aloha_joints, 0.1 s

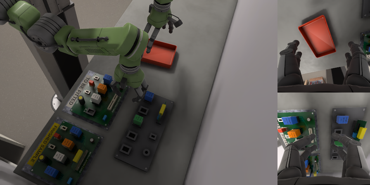R joints -16 -4 63 57 109 159 108, 506 -80 110, -1 -2 -100, 95 31 -1, 43, tips 18 -29 146, 18 29 146, -18 29 146, -18 -29 146. L joints -3 -39 92 63 113 156 -154, 422 180 127, 0 0 -100, 0 -100 0, 126, tips 18 74 147, 18 -74 147, -18 -74 147, -18 74 147. Torso joints 843. Base. Camera 760 -361 766, -30 40 -87, 75 66 4
[-0.053, -0.682, 1.604, 1.098, 1.973, 2.720, -2.685, 1.00, 0.018, 0.074, 0.147, 0.018, -0.074, 0.147, -0.018, -0.074, 0.147, -0.018, 0.074, 0.147, -0.279, -0.062, 1.099, 0.991, 1.905, 2.779, 1.878, 0.34, 0.018, -0.029, 0.146, 0.018, 0.029, 0.146, -0.018, 0.029, 0.146, -0.018, -0.029, 0.146, 0.843, 0.000, 0.000, 0.000]

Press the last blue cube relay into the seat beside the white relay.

[-0.052, -0.685, 1.606, 1.099, 1.974, 2.721, -2.686, 1.00, 0.018, 0.074, 0.147, 0.018, -0.074, 0.147, -0.018, -0.074, 0.147, -0.018, 0.074, 0.147, -0.330, 0.184, 0.811, 1.001, 2.014, 2.662, 2.036, 0.34, 0.018, -0.029, 0.146, 0.018, 0.030, 0.146, -0.018, 0.030, 0.146, -0.018, -0.029, 0.147, 0.843, 0.000, 0.000, 0.000]
